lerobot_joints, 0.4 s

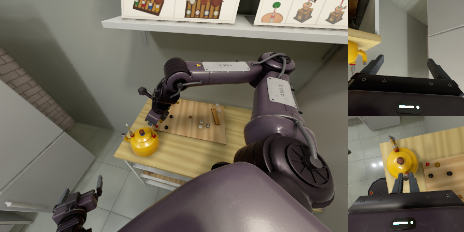R joints 103 62 -96 127 -69 -5 -59, 462 -158 223, 36 25 -90, 57 -82 0, 13. L joints -42 10 -3 133 0 -28 0, 426 202 86, 88 -9 -47, 16 98 9, 110. Torso joints 798. Base. Head -35 48. Camera 118 -46 648, 55 -38 -74, -57 -82 0
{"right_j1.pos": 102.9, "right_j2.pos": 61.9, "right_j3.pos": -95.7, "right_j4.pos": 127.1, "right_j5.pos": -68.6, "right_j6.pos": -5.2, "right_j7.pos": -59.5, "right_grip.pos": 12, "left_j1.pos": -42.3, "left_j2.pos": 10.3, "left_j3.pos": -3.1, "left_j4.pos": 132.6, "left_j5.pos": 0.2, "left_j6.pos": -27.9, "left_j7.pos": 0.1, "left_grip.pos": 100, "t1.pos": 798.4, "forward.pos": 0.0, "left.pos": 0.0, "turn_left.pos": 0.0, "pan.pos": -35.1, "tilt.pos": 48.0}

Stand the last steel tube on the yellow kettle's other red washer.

{"right_j1.pos": 102.3, "right_j2.pos": 61.9, "right_j3.pos": -96.0, "right_j4.pos": 127.0, "right_j5.pos": -68.0, "right_j6.pos": -5.9, "right_j7.pos": -59.8, "right_grip.pos": 0, "left_j1.pos": -42.3, "left_j2.pos": 10.3, "left_j3.pos": -3.1, "left_j4.pos": 132.6, "left_j5.pos": 0.2, "left_j6.pos": -27.9, "left_j7.pos": 0.1, "left_grip.pos": 100, "t1.pos": 798.4, "forward.pos": -0.1, "left.pos": -0.1, "turn_left.pos": 0.0, "pan.pos": -35.0, "tilt.pos": 47.9}
